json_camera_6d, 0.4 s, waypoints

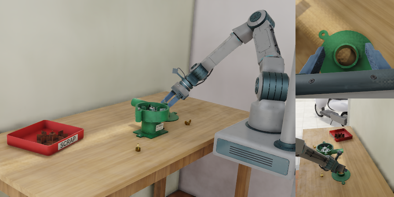R 85 28 1869, -72 69 6, -17 -26 95, 76. Base. Camera 574, 6 -96 -26
{"arm": {"position": [0.085, 0.028, 1.869], "rotation": [-0.676, -0.673, -0.300, -0.165, -0.258, 0.952], "gripper": 0.076}, "base": [0.000, 0.000, 0.000]}

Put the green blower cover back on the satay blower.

{"arm": {"position": [0.082, 0.068, 1.881], "rotation": [-0.674, -0.672, -0.305, -0.166, -0.265, 0.950], "gripper": 0.076}, "base": [0.000, 0.000, 0.000]}
